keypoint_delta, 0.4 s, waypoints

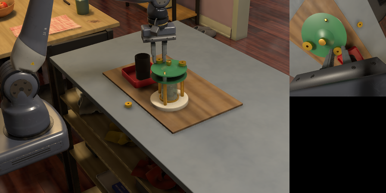R 22 678 1358, 0 100 -1, -99 0 -15, 23. Base. Camera 842, -2 52 85, 100 4 0

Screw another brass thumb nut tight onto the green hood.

R500500500477501495522501505 B500500500
